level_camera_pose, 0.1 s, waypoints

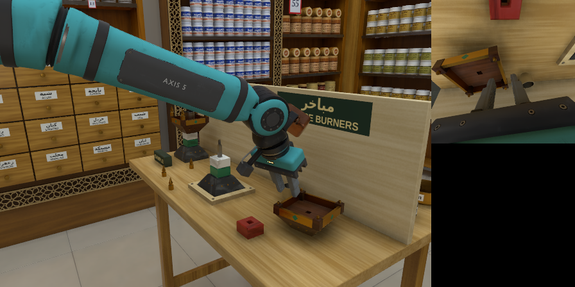R 161 309 687, 32 89 32, -69 0 72, 30. Camera 395, -1 27 96, 100 3 0
R540577422532589532431500572030

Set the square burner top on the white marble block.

R541584423533589531431500572030
